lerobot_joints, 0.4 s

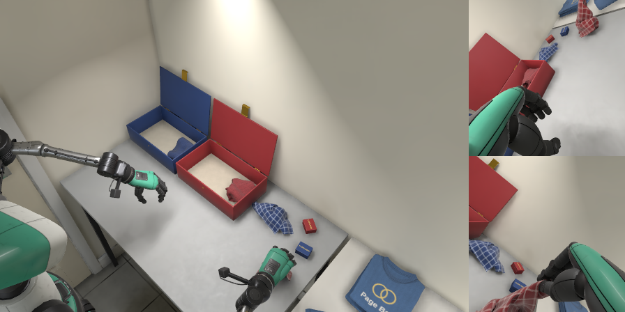R joints 92 81 -96 109 17 -22 73, 616 -336 183, 56 7 -82, 82 11 57, 0, tips 15 40 125, 22 49 125, 4 48 126, -13 47 122, -27 49 109. L joints 127 58 -123 117 84 -42 26, 503 144 165, 0 1 -100, -81 59 0, 41, tips 15 -19 124, 21 -75 126, 4 -75 126, -12 -75 121, -28 -77 109. Torso joints 226. Base. Camera 135 -602 1205, 50 47 -73, 67 -74 -1
{"right_j1.pos": 91.9, "right_j2.pos": 80.8, "right_j3.pos": -95.8, "right_j4.pos": 108.9, "right_j5.pos": 17.1, "right_j6.pos": -21.7, "right_j7.pos": 73.5, "right_grip.pos": 0, "right_thumb_x.pos": 14.8, "right_thumb_y.pos": 40.2, "right_thumb_z.pos": 125.2, "right_index_x.pos": 22.2, "right_index_y.pos": 49.1, "right_index_z.pos": 125.2, "right_middle_x.pos": 4.2, "right_middle_y.pos": 47.5, "right_middle_z.pos": 126.2, "right_ring_x.pos": -12.7, "right_ring_y.pos": 47.1, "right_ring_z.pos": 121.6, "right_little_x.pos": -27.1, "right_little_y.pos": 49.2, "right_little_z.pos": 109.3, "left_j1.pos": 127.4, "left_j2.pos": 58.1, "left_j3.pos": -123.2, "left_j4.pos": 117.2, "left_j5.pos": 83.7, "left_j6.pos": -42.1, "left_j7.pos": 25.8, "left_grip.pos": 42, "left_thumb_x.pos": 14.9, "left_thumb_y.pos": -19.0, "left_thumb_z.pos": 124.4, "left_index_x.pos": 20.9, "left_index_y.pos": -74.5, "left_index_z.pos": 125.6, "left_middle_x.pos": 3.9, "left_middle_y.pos": -74.6, "left_middle_z.pos": 125.7, "left_ring_x.pos": -12.1, "left_ring_y.pos": -75.1, "left_ring_z.pos": 121.1, "left_little_x.pos": -27.5, "left_little_y.pos": -77.2, "left_little_z.pos": 109.4, "t1.pos": 225.5, "forward.pos": 0.0, "left.pos": 0.0, "turn_left.pos": 0.0}

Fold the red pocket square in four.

{"right_j1.pos": 103.2, "right_j2.pos": 80.3, "right_j3.pos": -99.4, "right_j4.pos": 112.6, "right_j5.pos": 37.9, "right_j6.pos": -29.8, "right_j7.pos": 57.1, "right_grip.pos": 0, "right_thumb_x.pos": 17.7, "right_thumb_y.pos": 63.6, "right_thumb_z.pos": 115.8, "right_index_x.pos": 19.7, "right_index_y.pos": 36.9, "right_index_z.pos": 120.9, "right_middle_x.pos": 4.8, "right_middle_y.pos": 40.6, "right_middle_z.pos": 122.6, "right_ring_x.pos": -12.7, "right_ring_y.pos": 47.9, "right_ring_z.pos": 121.6, "right_little_x.pos": -27.5, "right_little_y.pos": 49.5, "right_little_z.pos": 109.3, "left_j1.pos": 127.1, "left_j2.pos": 58.0, "left_j3.pos": -123.3, "left_j4.pos": 117.1, "left_j5.pos": 83.5, "left_j6.pos": -41.8, "left_j7.pos": 25.9, "left_grip.pos": 42, "left_thumb_x.pos": 15.5, "left_thumb_y.pos": -19.5, "left_thumb_z.pos": 124.4, "left_index_x.pos": 20.7, "left_index_y.pos": -75.1, "left_index_z.pos": 125.6, "left_middle_x.pos": 3.9, "left_middle_y.pos": -74.7, "left_middle_z.pos": 125.9, "left_ring_x.pos": -12.1, "left_ring_y.pos": -75.2, "left_ring_z.pos": 121.0, "left_little_x.pos": -27.5, "left_little_y.pos": -76.5, "left_little_z.pos": 109.8, "t1.pos": 227.1, "forward.pos": -0.1, "left.pos": 0.0, "turn_left.pos": 0.0}
